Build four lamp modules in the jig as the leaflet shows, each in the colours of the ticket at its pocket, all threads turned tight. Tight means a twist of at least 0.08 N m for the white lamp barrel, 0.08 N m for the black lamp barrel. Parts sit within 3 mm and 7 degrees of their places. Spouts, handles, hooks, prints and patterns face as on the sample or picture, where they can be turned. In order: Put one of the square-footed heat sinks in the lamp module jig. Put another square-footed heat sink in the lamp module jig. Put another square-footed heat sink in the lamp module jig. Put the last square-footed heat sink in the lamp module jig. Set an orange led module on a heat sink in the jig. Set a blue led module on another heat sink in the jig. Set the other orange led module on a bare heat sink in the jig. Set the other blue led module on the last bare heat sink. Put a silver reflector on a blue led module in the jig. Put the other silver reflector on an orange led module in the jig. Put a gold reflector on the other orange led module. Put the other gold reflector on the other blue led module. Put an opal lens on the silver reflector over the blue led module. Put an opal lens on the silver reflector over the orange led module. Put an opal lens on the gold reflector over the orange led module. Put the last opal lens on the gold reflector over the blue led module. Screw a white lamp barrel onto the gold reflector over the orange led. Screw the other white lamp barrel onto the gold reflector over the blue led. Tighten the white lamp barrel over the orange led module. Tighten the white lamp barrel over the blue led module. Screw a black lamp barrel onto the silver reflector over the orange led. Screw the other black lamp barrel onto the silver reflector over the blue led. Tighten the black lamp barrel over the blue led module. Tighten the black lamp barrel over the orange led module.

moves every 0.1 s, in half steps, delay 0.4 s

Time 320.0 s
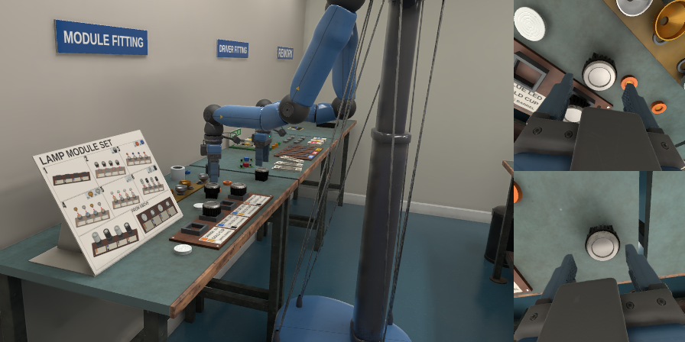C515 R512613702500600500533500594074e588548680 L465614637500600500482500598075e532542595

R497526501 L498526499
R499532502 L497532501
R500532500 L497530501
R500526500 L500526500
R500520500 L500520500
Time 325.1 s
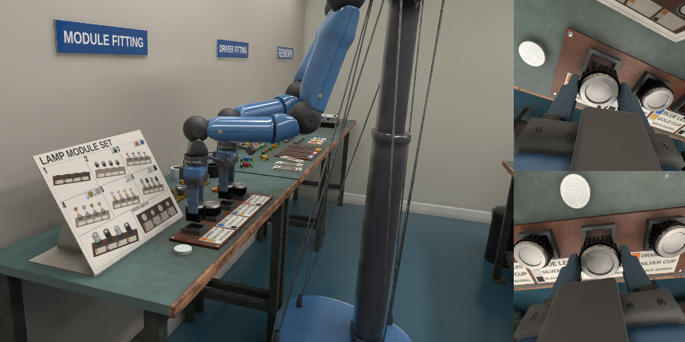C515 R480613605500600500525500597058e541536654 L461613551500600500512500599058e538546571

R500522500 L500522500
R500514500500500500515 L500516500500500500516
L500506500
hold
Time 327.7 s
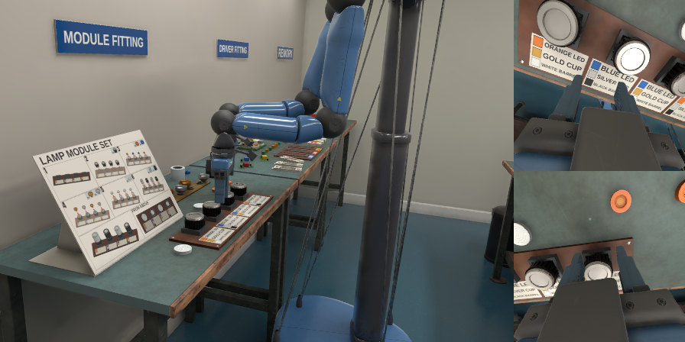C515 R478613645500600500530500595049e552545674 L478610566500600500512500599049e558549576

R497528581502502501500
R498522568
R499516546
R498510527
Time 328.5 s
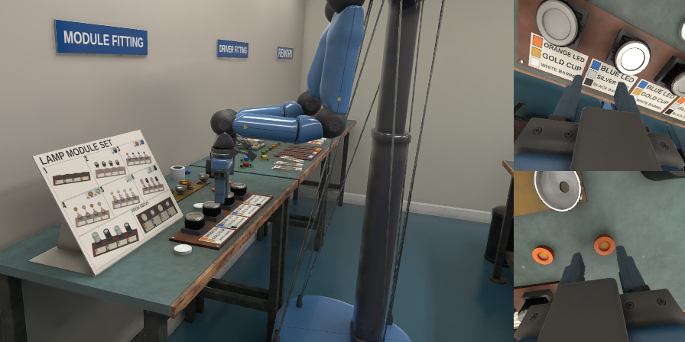C515 R476623680500600500532500595049e554546683 L478610566500600500512500599049e557549576

R500512500
R500524500
R500526500
R500524500
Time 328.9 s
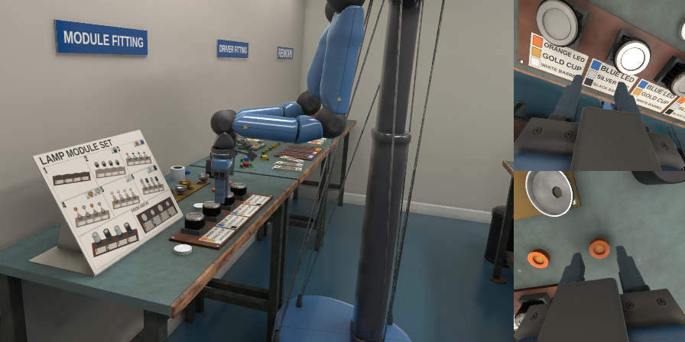C515 R476623680500600500533500594049e554546683 L478610566500600500512500599049e557549576

R500518500
R500510500
hold
hold
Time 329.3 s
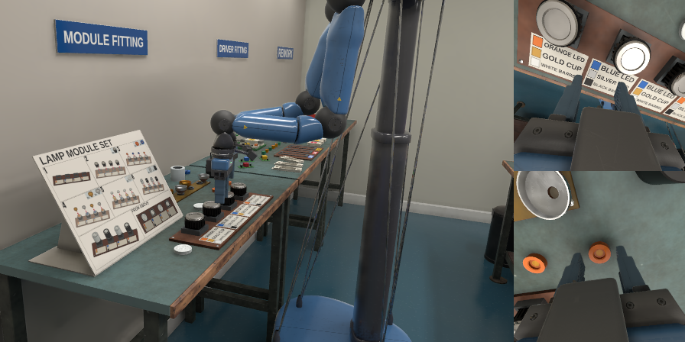C515 R476628680500600500533500594049e552545683 L478610566500600500512500599049e557549576

R500500500500500500475
hold
hold
R500500500
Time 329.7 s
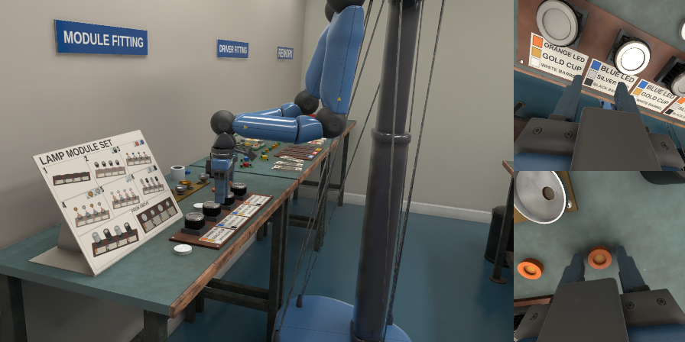C515 R476630680500600500533500594049e552545683 L478610566500600500512500599049e557549576

hold
hold
hold
hold
R501486498500498500500
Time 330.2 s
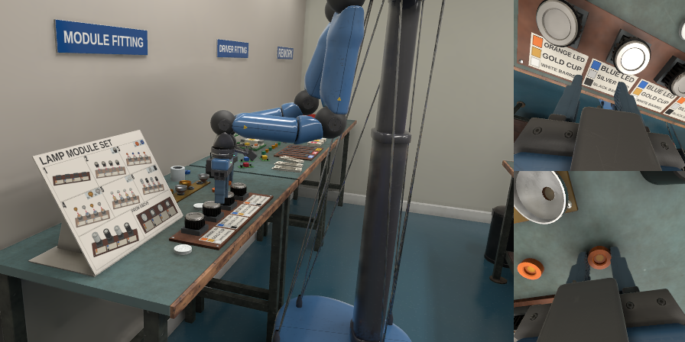C515 R476630681500600500533500594033e552545683 L478610566500600500512500599049e557549576

R502468497
R504452489500496500500
R508444475500492500500
R517450443501492498500
R522460414501492498500
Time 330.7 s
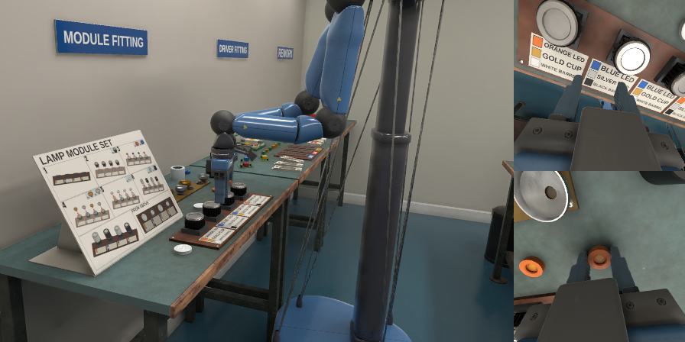C515 R476627680500600500532500595033e553546683 L478610566500600500512500599049e557549576

R526470399500492500500
R527476398498492499500
R527480398498490499500
R527482398498490499500
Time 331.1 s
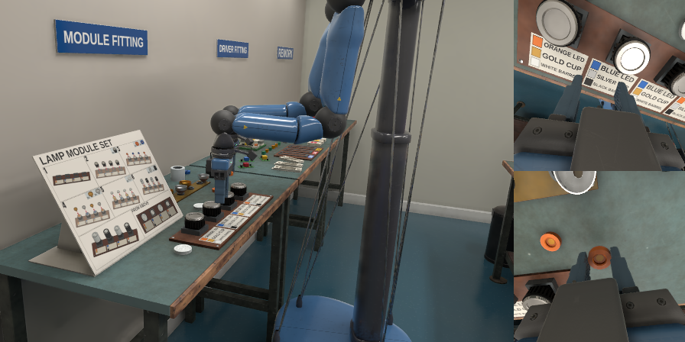C515 R479616668500600501527499596033e558547680 L478610566500600500512500599049e557549576

R524486407500492500500
R519490423500494500500
R515496446498496499500
R510498467498496499500
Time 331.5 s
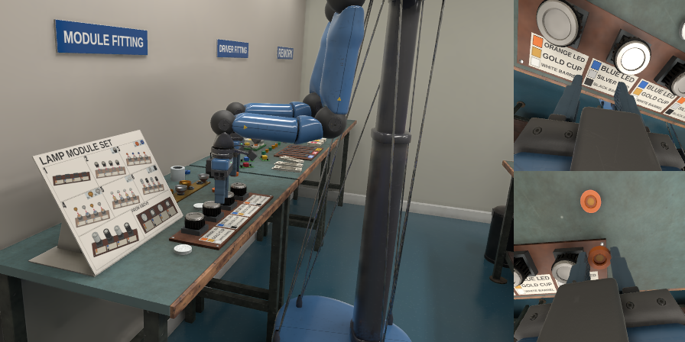C515 R486612646500600501520499598033e559547676 L478610566500600500512500599049e557549576

R505498484
hold
hold
R499510502
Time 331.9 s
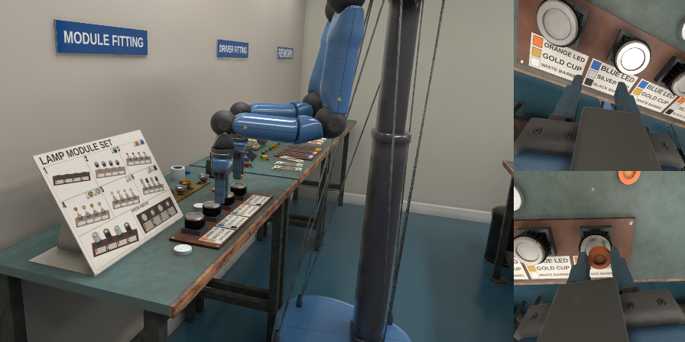C515 R489610633500600501516499599033e558546672 L478610566500600500512500599049e557549576

R499522502
R500526500499500502500
R500522500
R502518501
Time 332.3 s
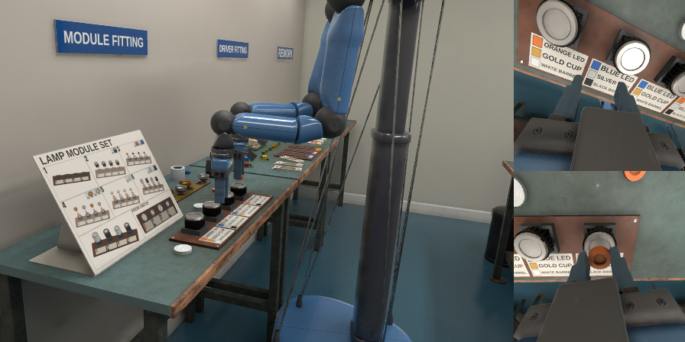C515 R489611633500600500516500599033e558546672 L478610566500600500512500599049e557549576

R500510500500500500516
hold
hold
hold
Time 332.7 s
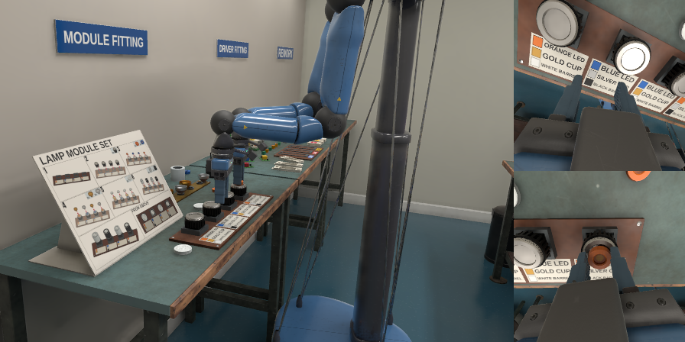C515 R489616633500600500516500599033e558546672 L478610566500600500512500599049e557549576

hold
hold
hold
hold
